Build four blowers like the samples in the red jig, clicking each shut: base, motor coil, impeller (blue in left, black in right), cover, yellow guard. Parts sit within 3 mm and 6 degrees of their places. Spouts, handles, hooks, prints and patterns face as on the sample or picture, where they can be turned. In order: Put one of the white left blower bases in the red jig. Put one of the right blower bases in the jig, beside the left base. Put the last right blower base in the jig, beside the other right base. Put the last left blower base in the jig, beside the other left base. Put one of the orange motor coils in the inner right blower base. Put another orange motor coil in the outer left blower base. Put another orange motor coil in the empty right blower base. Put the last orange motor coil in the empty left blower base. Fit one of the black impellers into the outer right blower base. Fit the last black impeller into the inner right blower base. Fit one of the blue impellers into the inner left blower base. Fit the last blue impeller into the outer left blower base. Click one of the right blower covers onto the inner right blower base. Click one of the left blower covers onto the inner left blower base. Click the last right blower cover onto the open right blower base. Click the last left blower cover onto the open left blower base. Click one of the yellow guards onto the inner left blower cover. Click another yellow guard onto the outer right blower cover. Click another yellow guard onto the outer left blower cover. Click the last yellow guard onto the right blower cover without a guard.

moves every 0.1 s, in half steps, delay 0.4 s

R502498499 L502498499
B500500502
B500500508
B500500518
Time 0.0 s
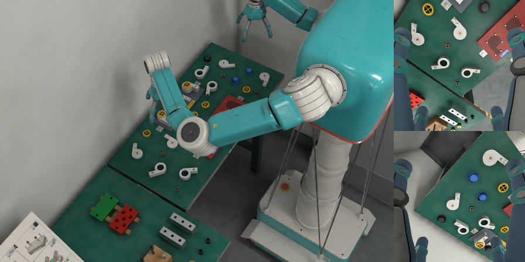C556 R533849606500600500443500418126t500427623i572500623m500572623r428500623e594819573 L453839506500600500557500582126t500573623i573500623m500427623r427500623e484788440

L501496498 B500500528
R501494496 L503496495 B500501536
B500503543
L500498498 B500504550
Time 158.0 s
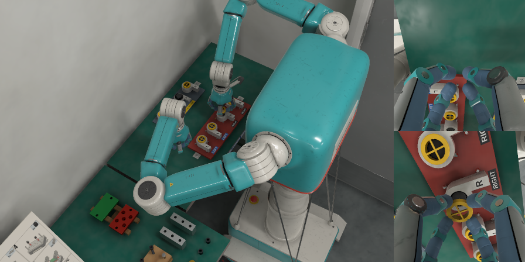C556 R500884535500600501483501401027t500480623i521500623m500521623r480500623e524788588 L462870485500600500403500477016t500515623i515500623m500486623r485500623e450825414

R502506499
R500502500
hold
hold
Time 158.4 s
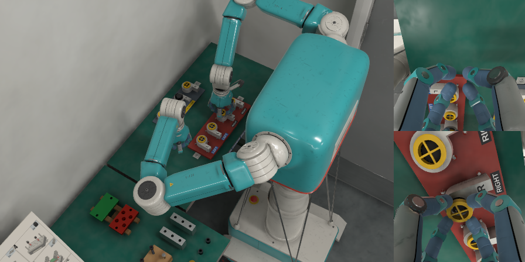C556 R500888535500600501480501402027t500480623i521500623m500521623r480500623e523791587 L462870485500600500403500477016t500515623i515500623m500486623r485500623e450825414

Rt500501499i499500499m500498499r502500499
Rt500499500i500500501m500499500r501500500
R502496499t500498500i502500500m500502500r498500500
R502490499t500498500i502500500
R500482500i502500500m500502500r498500500
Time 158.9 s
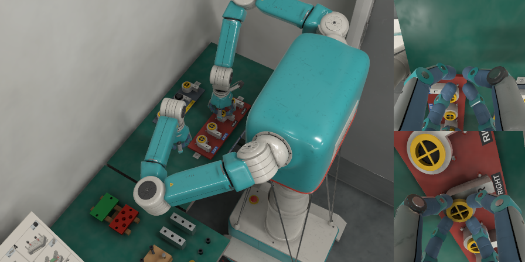C556 R500889535500600501480501402027t500480623i521500623m500521623r480500623e523792587 L463870485500600500403500477016t500515623i515500623m500486623r485500623e450825414

R500478500t500499500i501500500
R502484499
hold
hold
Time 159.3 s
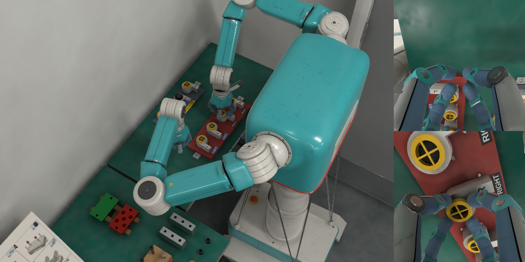C556 R500888535500600501480501402031t500478623i522500623m500522623r478500623e523790587 L462870485500600500403500477016t500515623i515500623m500486623r485500623e450825414

hold
Rt500504500i496500500m500495500r505500500
R502500499
Rt500504500m500495500r505500500
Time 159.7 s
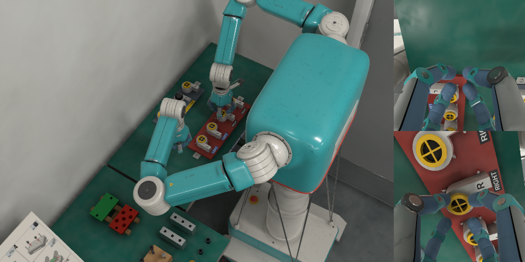C556 R500886535500600501480501402033t500477623i523500623m500523623r477500623e524789588 L462870485500600500403500477016t500515623i515500623m500486623r485500623e450825414

Rt500504500i496500500m500495500r505500500
Rt500504500i496500500m500495500r504500500
Rt500504500i496500500r503500500
Rt500502499i497500499m500496498r504500498
R502500499t500502499i496500499m500495498r505500498
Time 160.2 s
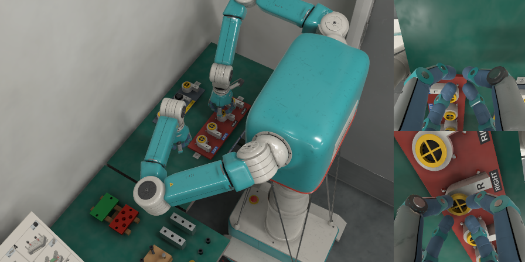C556 R500886535500600501480501402024t500481623i519500623m500518623r482500623e524790588 L462870485500600500403500477016t500515623i515500623m500486623r485500623e450825414

Rt500501500i499500500m500498499r502500499
R500502500t500502500i498500499m500497499r503500499
R500506500
R502510499t500499501i500500501m500503502r497500502
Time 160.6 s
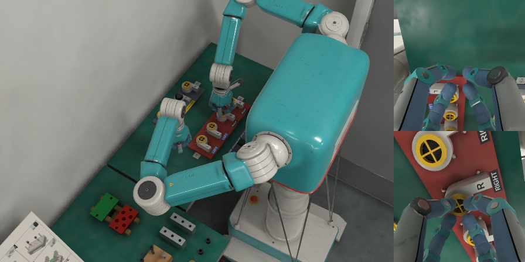C556 R500886535500600501480501402014t500486622i515500622m500513622r486500622e524790588 L463870485500600500403500477016t500515623i515500623m500486623r485500623e450825414

R503514501m500504502r497500502
R503518501
R503524501i502500502m500504502r496500502
R504526502t500497502m500505502
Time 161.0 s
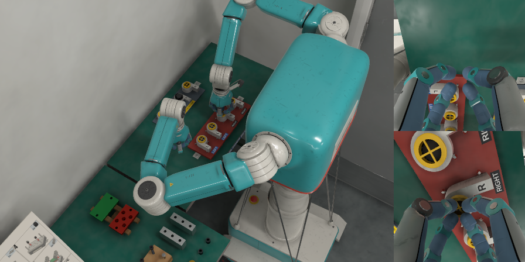C556 R500887535500600501480501402010t500488622i513500622m500511622r489500622e523791587 L463870485500600500403500477016t500515623i515500623m500486623r485500623e450825414

R503526501i503500502m500505502r495500502
R501526502t500496502m500506502
R501518502i503500503m500507503r494500503
R499506503t500495503i504500503
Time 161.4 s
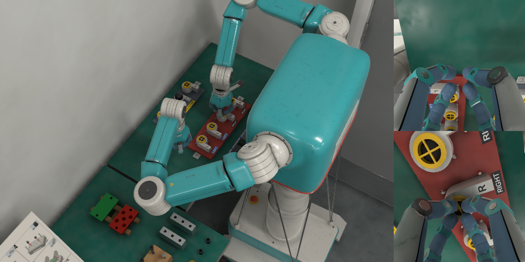C556 R500888535499600501480501402010t500488622i513500622m500511622r488500622e523791587 L463870485500600500403500477016t500515623i515500623m500486623r485500623e450825414

R498494501m500507503r493500503
R500484500m500507503e501482497
R502472499t500498501i503500502e504478502
R502464499t500502499i499500499m500498499r501500499e507480507
R501476502r503500499e505486504
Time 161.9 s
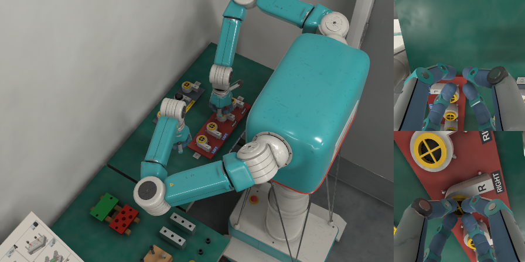C556 R500887536500600501480501402014t500486623i513500623m500514623r487500623e523791588 L463870485500600500403500477016t500515623i515500623m500486623r485500623e450825414

Rm500496499r503500499
Rm500498499
hold
R503496501t500497500i504500500m500503500r497500500
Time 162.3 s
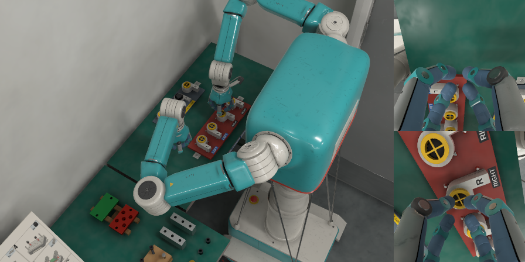C556 R500882536500600501480501402020t500484624i516500624m500518624r483500624e524787588 L463870485500600500403500477016t500515623i515500623m500486623r485500623e450824414

R507488507t500488500i512500500m500512500r488500500
R512478518t500480500i520500500m500520500r480500500
R523462538t500483500i518500500m500518500r482500500
R531450558
R542452578
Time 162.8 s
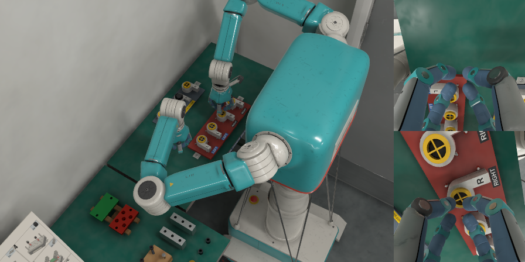C556 R500882536500600501480501402017t500485624i515500623m500515623r485500624e525786588 L463870485500600500403500477016t500515623i515500623m500486623r485500623e450824414

R549462590e578462568
R553478595e583474565
R552490593e585488559
R546498580e578494549
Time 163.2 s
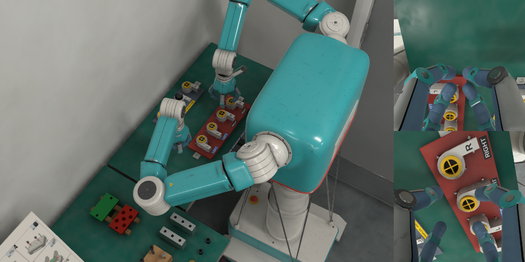C556 R504875544499600500480500402056t500465624i534500623m500534624r466500624e532780596 L462870485500600500403500477016t500515623i515500623m500486623r485500623e450824414

R537498564
R527498545
R516498528
R508498512
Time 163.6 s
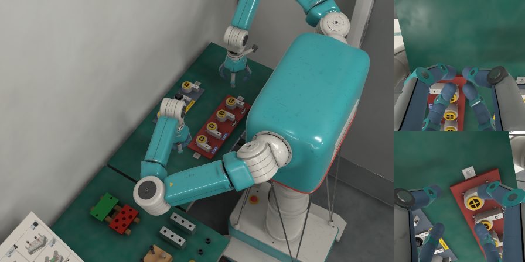C556 R515869564499600500480500402059t500464624i536500623m500536623r464500624e550774611 L463870485500600500403500477016t500515623i515500623m500486623r485500623e450824414

L502498499
hold
hold
L502496499t500509500i508500500m500491500r492500500
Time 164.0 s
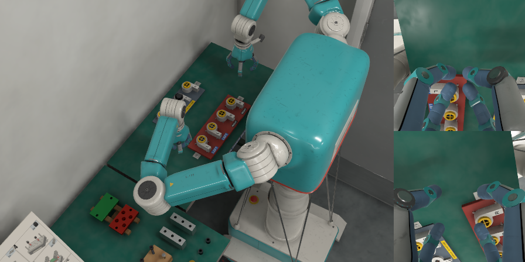C556 R521870575500600500480500402059t500464624i536500623m500536623r464500624e562774617 L463870485500600500403500477016t500515623i515500623m500486623r485500623e450824414

L502494499t500516500i516500500m500484500r484500500
L502490499
L502490499
L500490500i504500500r496500500
L500492500
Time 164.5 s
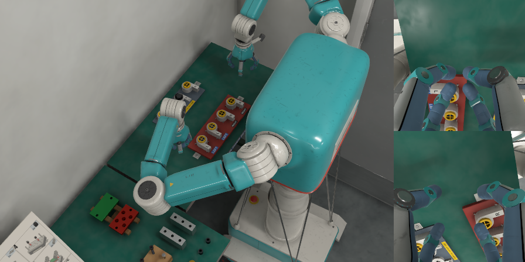C556 R521870575500600500480500402059t500464624i536500623m500536623r464500624e562774617 L463870485500600500403500477024t500519623i518500623m500482623r482500623e450824414

L502494499
hold
hold
hold
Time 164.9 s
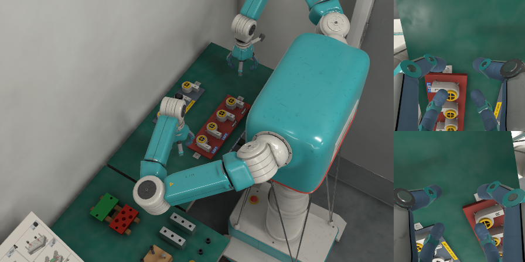C556 R521870575500600500480500402059t500464624i536500623m500536623r464500624e562774617 L463869485500600500403500477047t500530623i530500623m500470623r470500623e449824414

hold
hold
hold
hold
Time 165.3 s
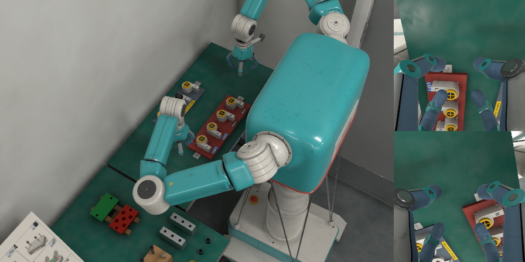C556 R521870575500600500480500402059t500464624i536500623m500536623r464500624e562774617 L463868485500600500403500477047t500531623i530500623m500470623r470500623e449823414

hold
hold
hold
hold
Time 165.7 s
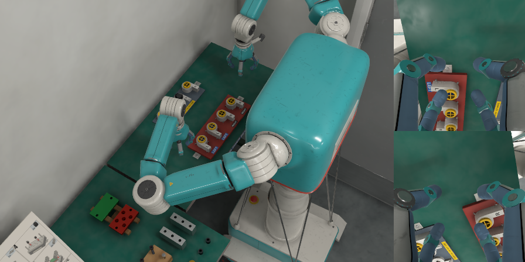C556 R521870575500600500480500402059t500464624i536500623m500536623r464500624e562774617 L463868485500600500403500477047t500531623i530500623m500470623r470500623e449823414

hold
hold
hold
hold
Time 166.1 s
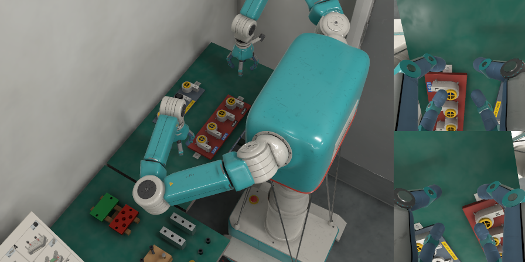C556 R521870575500600500480500402059t500464624i536500623m500536623r464500624e562774617 L463868485500600500403500477047t500531623i530500623m500470623r470500623e449823414

done
